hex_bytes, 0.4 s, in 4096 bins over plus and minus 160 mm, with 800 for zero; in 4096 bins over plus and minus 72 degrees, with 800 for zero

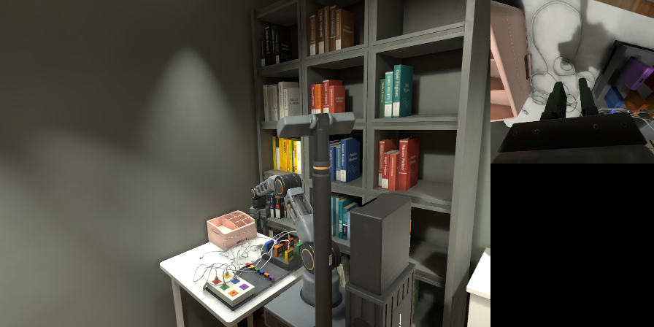R 46 624 1469, 0 100 0, 90 0 -44, 24. Base. Camera 762, -1 18 98, 100 6 0

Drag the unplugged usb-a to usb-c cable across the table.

69C84D8AC7B874668CC9A800800800
